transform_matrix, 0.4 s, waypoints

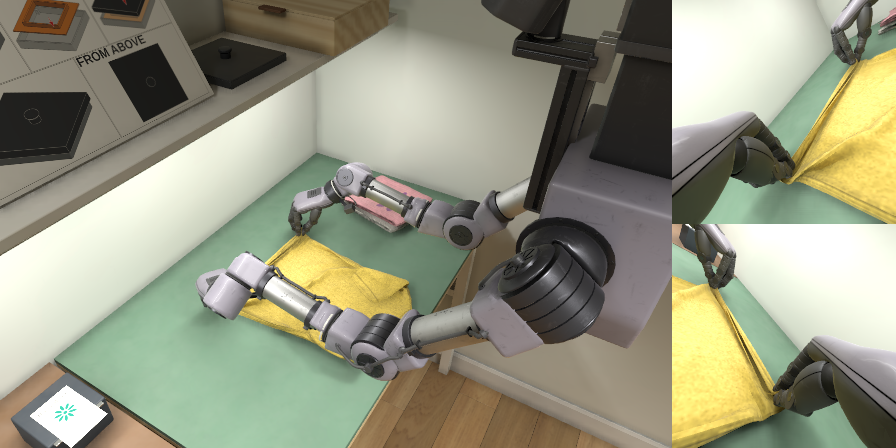R 695 -156 29, 21 15 -97, 80 54 26, 0, tips 14 40 125, 21 50 125, 5 51 127, -11 47 121, -28 49 109. L 696 156 28, 21 -15 -97, -79 55 -26, 0, tips 13 -45 124, 21 -50 126, 5 -53 128, -11 -47 122, -28 -48 110. Base. Camera 25 778 938, 40 -68 -61, -86 -52 1
right matrix: -0.559 0.801 0.214 0.695 0.829 0.539 0.148 -0.156 0.003 0.260 -0.965 0.029; gripper: 0.000; thumb: 0.014 0.040 0.125; index: 0.021 0.050 0.125; middle: 0.005 0.051 0.127; ring: -0.011 0.047 0.121; little: -0.028 0.049 0.109
left matrix: -0.572 -0.793 0.209 0.696 -0.820 0.552 -0.153 0.156 0.006 -0.259 -0.966 0.028; gripper: 0.000; thumb: 0.013 -0.045 0.124; index: 0.021 -0.050 0.126; middle: 0.005 -0.053 0.128; ring: -0.011 -0.047 0.122; little: -0.028 -0.048 0.110
base: 0.000 0.000 0.000

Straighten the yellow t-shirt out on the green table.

right matrix: -0.557 0.803 0.213 0.695 0.831 0.539 0.140 -0.158 -0.003 0.255 -0.967 0.026; thumb: 0.019 0.072 0.109; index: 0.019 0.032 0.118; middle: 0.005 0.038 0.120; ring: -0.010 0.047 0.121
left matrix: -0.563 -0.803 0.196 0.697 -0.826 0.547 -0.133 0.157 0.000 -0.236 -0.972 0.025; thumb: 0.019 -0.076 0.109; index: 0.020 -0.033 0.117; middle: 0.005 -0.040 0.120; ring: -0.011 -0.048 0.122; little: -0.029 -0.048 0.110
